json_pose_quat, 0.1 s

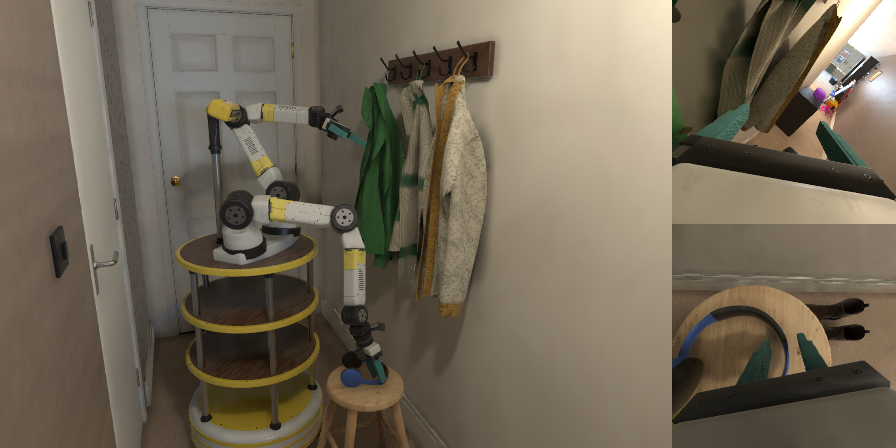R 614 -71 493, 31 14 -94, 81 -55 19, 44. L 392 205 1334, 85 -41 -32, -30 -89 33, 110. Camera 1146 -1519 1476, -42 87 -25, 90 43 -1
{"right": {"position": [0.614, -0.071, 0.493], "rotation": [0.013, 0.863, 0.474, 0.173], "gripper": 0.044}, "left": {"position": [0.392, 0.205, 1.334], "rotation": [0.230, 0.812, -0.036, 0.536], "gripper": 0.110}}

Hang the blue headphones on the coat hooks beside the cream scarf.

{"right": {"position": [0.618, -0.069, 0.480], "rotation": [0.013, 0.863, 0.474, 0.174]}, "left": {"rotation": [0.229, 0.811, -0.036, 0.536]}}
